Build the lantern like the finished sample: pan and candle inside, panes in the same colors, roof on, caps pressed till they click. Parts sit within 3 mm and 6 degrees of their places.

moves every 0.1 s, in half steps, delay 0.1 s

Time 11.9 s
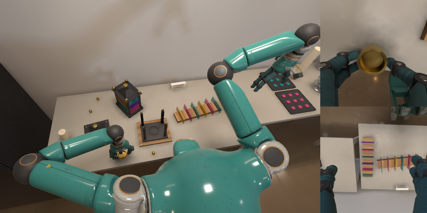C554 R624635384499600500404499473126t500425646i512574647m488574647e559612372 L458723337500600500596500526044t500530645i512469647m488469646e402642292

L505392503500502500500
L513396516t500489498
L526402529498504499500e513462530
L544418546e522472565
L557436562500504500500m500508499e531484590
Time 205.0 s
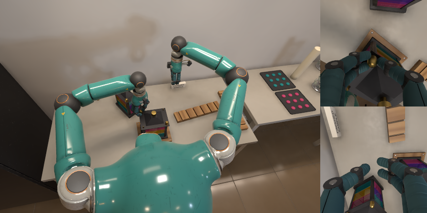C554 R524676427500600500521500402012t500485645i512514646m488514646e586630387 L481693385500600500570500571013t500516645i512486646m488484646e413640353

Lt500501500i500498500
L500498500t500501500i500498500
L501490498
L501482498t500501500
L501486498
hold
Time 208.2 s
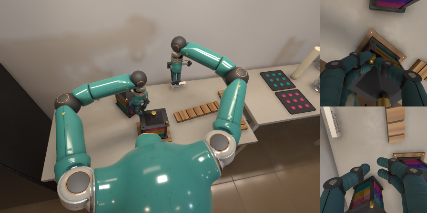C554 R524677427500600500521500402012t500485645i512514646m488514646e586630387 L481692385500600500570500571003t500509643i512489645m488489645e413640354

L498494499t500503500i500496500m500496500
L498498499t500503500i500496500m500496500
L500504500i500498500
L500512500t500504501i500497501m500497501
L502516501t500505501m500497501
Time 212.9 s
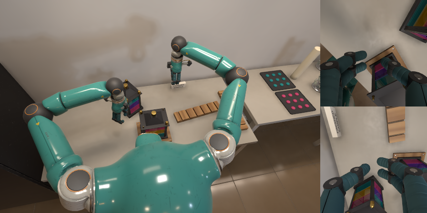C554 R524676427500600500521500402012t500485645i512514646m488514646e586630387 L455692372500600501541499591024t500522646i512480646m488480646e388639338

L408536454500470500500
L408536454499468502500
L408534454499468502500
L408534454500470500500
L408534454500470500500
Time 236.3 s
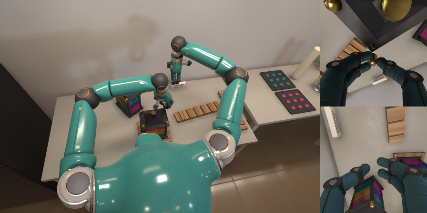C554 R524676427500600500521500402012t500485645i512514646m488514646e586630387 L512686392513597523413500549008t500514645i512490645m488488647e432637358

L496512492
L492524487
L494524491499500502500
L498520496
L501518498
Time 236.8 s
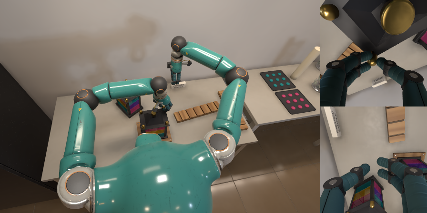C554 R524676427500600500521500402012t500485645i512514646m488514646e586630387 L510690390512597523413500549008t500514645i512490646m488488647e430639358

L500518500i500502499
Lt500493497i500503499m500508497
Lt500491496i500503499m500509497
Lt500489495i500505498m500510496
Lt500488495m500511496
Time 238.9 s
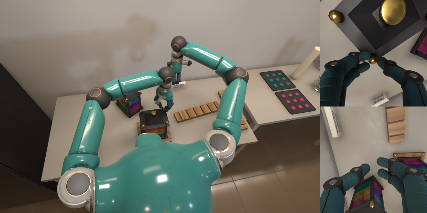C554 R524676427500600500521500402012t500485645i512514646m488514646e586630387 L510690390499600500413500549011t500514646i512487647m488486647e442637359

L500502500t500498500i500502500m500503500
L500506500t500496498i500503499m500504498
L500514500t500492497i500506498m500508497
L500520500t500488494i500509496m500511495
L500524500t500488495
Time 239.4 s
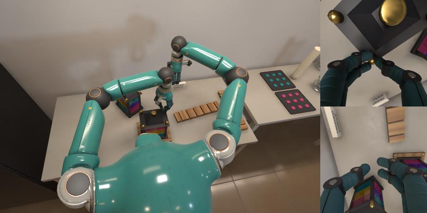C554 R524676427500600500521500402012t500485645i512514646m488514646e586630387 L510691390500600500413500549003t500510644i512492645m488489646e442638359

L497530501t500493497i500504498m500509496
L498530499t500495498i500502499m500506498
L500530500t500495498i500502499m500507498
Lt500494498i500503499m500508498
Lt500494499
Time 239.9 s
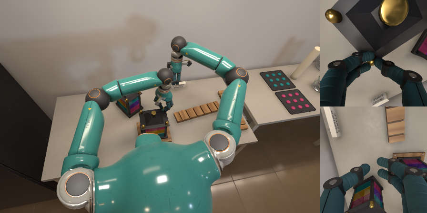C554 R524676427500600500521500402012t500485645i512514646m488514646e586630387 L510692390501600501413500549002t500509643i512493644m488488645e442638359

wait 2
L500512500t500497499i500501500m500504499
L500498500t500500499i500501500m500501500
L500494500t500502500i500499500m500499500
L501494498t500503500i500497500m500497500
Lt500504500i500496500m500496500
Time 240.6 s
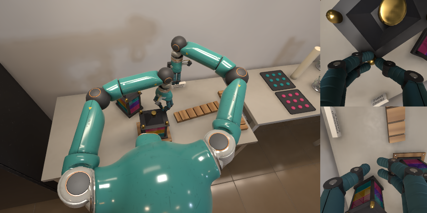C554 R524676428500600500521500402012t500485645i512514646m488514646e586630387 L510691390500600500413500549004t500511643i512492645m488487646e442638360

L500504500t500503500m500496500
L499512502t500504501i500494501
L500514500t500504502i500493501m500498501
L500510500t500504502i500494501m500498501
Lt500503502i500496501
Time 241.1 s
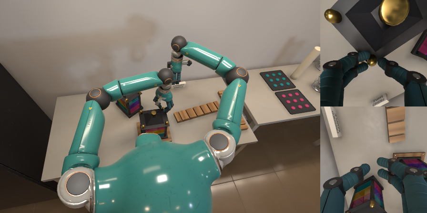C554 R524676427500600500521500402012t500485645i512514646m488514646e586630387 L510693390500600500413500549016t500517644i512485646m488483646e442638359

Lt500502501
hold
Lt500496500i500503500m500504500
Lt500495500i500504500m500505500
Lm500505500
Lt500498499i500501500m500502499
Lt500494497i500504498m500506497
Lm500505498
Lt500496498i500502499
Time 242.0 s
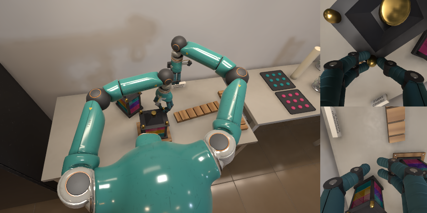C554 R524676427500600500521500402012t500485645i512514646m488514646e586630387 L510693390500600500413500549010t500514644i512487645m488485646e442639359

Lt500495498i500502499m500505498
Lt500492497i500504499m500508497
Lt500490496i500506498m500510496
L500498500
L500496500t500490496
L500494500m500510497
hold
Lt500489495i500506498m500511496
Lm500512495
Lm500513495
Lt500492497i500504499m500509497
L501498498t500497499i500501499m500503499
Lt500501500i500499500m500499500
L500484500t500502500i500498500m500498500
L499464502t500503500i500496500m500497500
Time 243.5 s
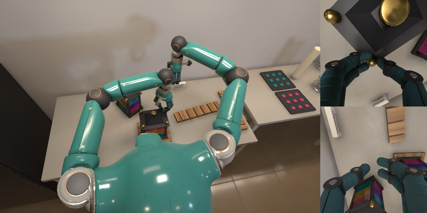C554 R524676427500600500521500402012t500485645i512514646m488514646e586630387 L510692390499600500413500549010t500514645i512489645m488484647e442638359

L487444506t500505500i500494500m500495500
L474432509t500508500i500491501m500493500
L463424512t500507500i500492501
L457424514
L458426516t500503501i500497501
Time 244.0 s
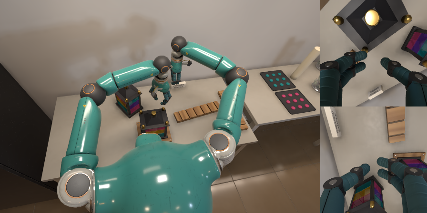C554 R524676427500600500521500402012t500485645i512514646m488514646e586630387 L504675392500600500413500549026t500522645i512480646m488478647e439630358

L462432513i500498501e483446486
L472448510500500500500e487452487
L480464508
L491484503
hold
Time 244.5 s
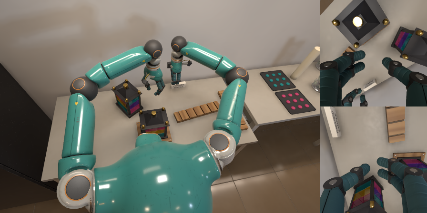C554 R524676427500600500521500402012t500485645i512514646m488514646e586630387 L496661395500600500413500549030t500524646i512477647m488477647e435619356

hold
hold
hold
hold
hold
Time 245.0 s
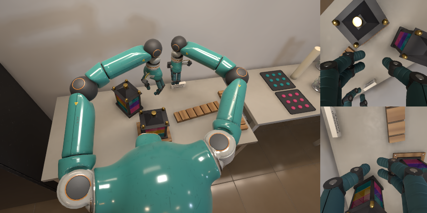C554 R524676427500600500521500402012t500485645i512514646m488514646e586630387 L496661395500600500413500549030t500524646i512477647m488477647e435619356

hold
hold
hold
hold
hold
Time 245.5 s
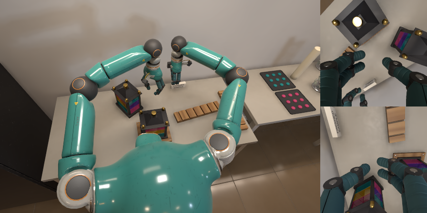C554 R524676427500600500521500402012t500485645i512514646m488514646e586630387 L496661395500600500413500549030t500524646i512477647m488477647e435619356

done
